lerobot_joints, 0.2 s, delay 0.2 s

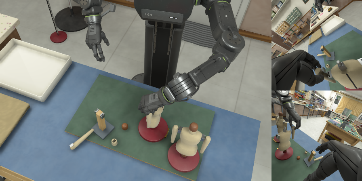R joints 139 71 -122 135 -97 60 -106, 433 -189 345, 0 31 -95, 100 0 0, 77, tips 13 -5 105, 20 84 106, 6 84 105, -8 33 55, -18 33 50. L joints 88 18 -77 56 109 -73 -47, 621 28 270, -1 -1 -100, -14 99 -1, 15, tips 13 -24 104, 20 -52 105, 5 -51 105, -8 -36 47, -18 -35 43. Torso joints 752. Base. Camera 1163 92 1149, -57 -12 -81, -20 98 0
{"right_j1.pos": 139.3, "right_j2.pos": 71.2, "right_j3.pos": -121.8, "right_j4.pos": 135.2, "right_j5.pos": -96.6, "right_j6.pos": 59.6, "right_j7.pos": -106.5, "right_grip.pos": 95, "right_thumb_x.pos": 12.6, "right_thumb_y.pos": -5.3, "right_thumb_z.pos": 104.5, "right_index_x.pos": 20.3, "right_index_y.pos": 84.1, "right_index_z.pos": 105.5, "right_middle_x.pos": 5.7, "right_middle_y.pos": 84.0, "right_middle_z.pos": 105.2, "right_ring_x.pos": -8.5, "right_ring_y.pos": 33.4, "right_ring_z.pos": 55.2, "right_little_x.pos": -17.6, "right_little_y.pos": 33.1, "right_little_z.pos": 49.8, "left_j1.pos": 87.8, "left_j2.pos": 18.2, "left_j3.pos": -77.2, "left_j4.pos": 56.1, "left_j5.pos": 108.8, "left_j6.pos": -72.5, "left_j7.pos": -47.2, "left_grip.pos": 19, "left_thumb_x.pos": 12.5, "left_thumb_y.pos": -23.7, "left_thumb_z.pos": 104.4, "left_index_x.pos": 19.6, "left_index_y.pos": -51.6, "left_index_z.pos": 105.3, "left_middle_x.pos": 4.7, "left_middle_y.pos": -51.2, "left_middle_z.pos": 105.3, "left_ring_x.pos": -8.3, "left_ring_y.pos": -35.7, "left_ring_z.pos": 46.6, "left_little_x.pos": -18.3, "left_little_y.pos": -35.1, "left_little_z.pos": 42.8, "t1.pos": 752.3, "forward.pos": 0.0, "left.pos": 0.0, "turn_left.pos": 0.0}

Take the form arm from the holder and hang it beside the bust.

{"right_j1.pos": 139.1, "right_j2.pos": 71.3, "right_j3.pos": -121.9, "right_j4.pos": 135.3, "right_j5.pos": -96.9, "right_j6.pos": 59.4, "right_j7.pos": -106.4, "right_grip.pos": 95, "right_thumb_x.pos": 12.6, "right_thumb_y.pos": -5.2, "right_thumb_z.pos": 104.5, "right_index_x.pos": 20.2, "right_index_y.pos": 84.1, "right_index_z.pos": 105.5, "right_middle_x.pos": 5.7, "right_middle_y.pos": 84.2, "right_middle_z.pos": 105.1, "right_ring_x.pos": -8.5, "right_ring_y.pos": 33.4, "right_ring_z.pos": 55.3, "right_little_x.pos": -18.1, "right_little_y.pos": 33.1, "right_little_z.pos": 49.3, "left_j1.pos": 87.7, "left_j2.pos": 18.0, "left_j3.pos": -78.2, "left_j4.pos": 54.3, "left_j5.pos": 111.2, "left_j6.pos": -74.1, "left_j7.pos": -54.0, "left_grip.pos": 1, "left_thumb_x.pos": 12.5, "left_thumb_y.pos": -32.7, "left_thumb_z.pos": 101.4, "left_index_x.pos": 18.6, "left_index_y.pos": -46.6, "left_index_z.pos": 103.3, "left_middle_x.pos": 4.7, "left_middle_y.pos": -46.2, "left_middle_z.pos": 103.3, "left_ring_x.pos": -8.3, "left_ring_y.pos": -35.9, "left_ring_z.pos": 46.4, "left_little_x.pos": -17.6, "left_little_y.pos": -34.2, "left_little_z.pos": 43.2, "t1.pos": 753.8, "forward.pos": -0.2, "left.pos": -0.1, "turn_left.pos": 0.0}
